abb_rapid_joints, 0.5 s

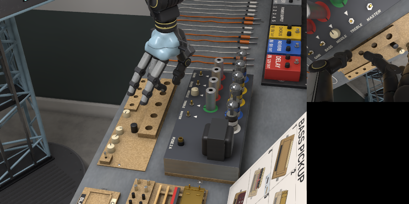R joints -47 49 -32 102 39 40 88, 675 271 104, 0 0 -100, -8 -100 0, 26, tips 0 -25 176, 30 115 164, 0 23 178, -30 115 165. Torso joints 666. Camera 1508 -495 867, -62 52 -59, 68 73 -7
MoveAbsJ [-47.3,49.4,-32.3,102.1,39.2,40.0,87.9], vmax, fine, tool0;
g_MoveTo 25.6;
Set_thumb [0.0,-25.5,175.6];
Set_index [30.3,115.0,164.4];
Set_middle [0.0,23.5,177.7];
Set_ring [-30.3,115.1,164.6];
Set_torso [666.1];

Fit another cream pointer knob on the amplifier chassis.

MoveAbsJ [-49.8,48.7,-38.6,117.0,55.4,34.2,112.8], vmax, fine, tool0;
g_MoveTo 27.2;
Set_thumb [0.0,-26.4,175.9];
Set_index [30.3,124.7,156.7];
Set_middle [0.0,23.7,177.7];
Set_ring [-30.3,124.0,157.6];
